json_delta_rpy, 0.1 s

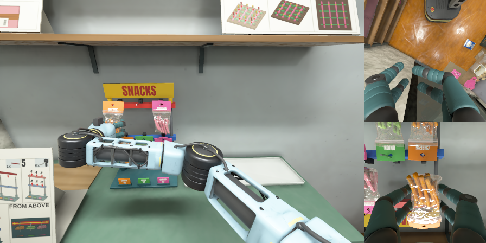R 702 -122 297, 83 -52 -20, 53 85 0, 43, tips 18 -29 132, 19 30 131, -19 30 131, -19 -30 131. L 301 523 207, -10 -1 -100, -100 1 10, 18, tips 19 -15 116, 19 -49 131, -19 -43 131, -19 -7 118. Base. Head -34 24. Camera 130 -49 548, 76 -51 -41, -56 -83 0

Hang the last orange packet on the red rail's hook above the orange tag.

{"right": {"position": {"x": 4.0, "y": -3.0, "z": -1.5}, "rotation": {"roll": 0.2, "pitch": -0.5, "yaw": 0.0}, "grip": 0.36}}
